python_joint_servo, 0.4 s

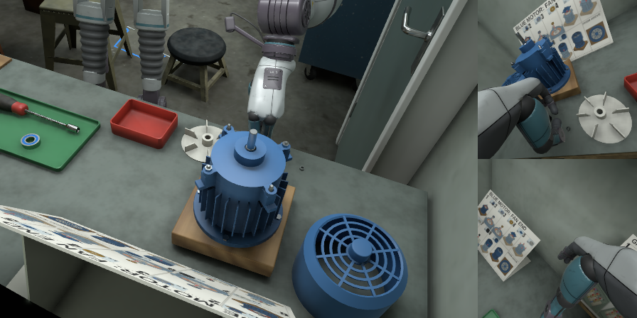R joints 84 37 -62 116 47 -97 64, 682 -69 365, 0 0 -100, 100 0 0, 119, tips 21 -14 152, 30 130 154, 6 130 155. L joints -1 51 0 121 34 -63 28, 517 408 52, -1 -1 -100, -100 -1 1, 3, tips 25 -42 133, 27 -75 135, 9 -55 85. Torso joints 539. Base. Camera 1102 328 621, -68 6 -73, -4 99 12
right.servo_j([1.462, 0.651, -1.074, 2.016, 0.817, -1.691, 1.117])
right.gripper.move(0.119)
right.move_thumb(0.021, -0.014, 0.152)
right.move_index(0.030, 0.130, 0.154)
right.move_middle(0.006, 0.130, 0.155)
left.servo_j([-0.013, 0.890, 0.001, 2.115, 0.590, -1.101, 0.480])
left.gripper.move(0.003)
left.move_thumb(0.025, -0.042, 0.133)
left.move_index(0.027, -0.075, 0.135)
left.move_middle(0.009, -0.055, 0.085)
torso.move(0.539)
base.move(0.000, 0.000, 0.000)

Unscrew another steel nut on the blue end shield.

left.servo_j([0.241, 0.732, -0.045, 2.155, 0.298, -1.618, 0.911])
left.gripper.move(0.002)
left.move_thumb(0.024, -0.042, 0.133)
left.move_middle(0.009, -0.054, 0.093)
